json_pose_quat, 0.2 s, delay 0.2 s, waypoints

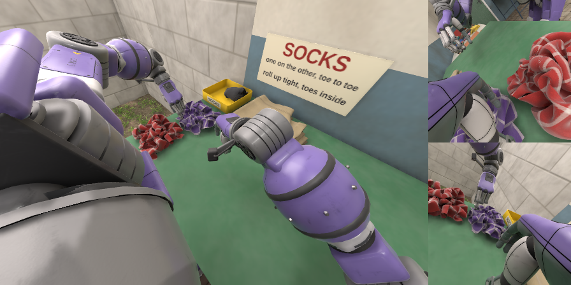R 327 287 943, 7 20 -98, 34 92 21, 51, tips 14 14 124, 21 80 125, 3 80 126, -13 80 122. L 302 587 867, 14 -4 -99, -4 100 -5, 35, tips 15 -11 125, 16 -79 125, 6 -44 74, -10 -40 66. Base. Head 55 50. Camera 139 63 1282, 37 53 -77, 82 -57 0
{"right": {"position": [0.327, 0.287, 0.943], "rotation": [0.018, 0.173, 0.979, 0.103], "gripper": 0.051, "thumb": [0.014, 0.014, 0.124], "index": [0.021, 0.080, 0.125], "middle": [0.003, 0.080, 0.126], "ring": [-0.013, 0.080, 0.122]}, "left": {"position": [0.302, 0.587, 0.867], "rotation": [0.072, -0.023, 0.997, -0.022], "gripper": 0.035, "thumb": [0.015, -0.011, 0.125], "index": [0.016, -0.079, 0.125], "middle": [0.006, -0.044, 0.074], "ring": [-0.010, -0.040, 0.066]}, "base": [0.000, 0.000, 0.000], "head": [0.960, 0.871]}

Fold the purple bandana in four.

{"right": {"position": [0.327, 0.286, 0.942], "thumb": [0.015, 0.014, 0.124], "index": [0.021, 0.079, 0.125], "middle": [0.004, 0.081, 0.126], "ring": [-0.013, 0.081, 0.122]}, "left": {"position": [0.301, 0.587, 0.862], "gripper": 0.029, "thumb": [0.015, -0.015, 0.125], "index": [0.016, -0.075, 0.125]}}
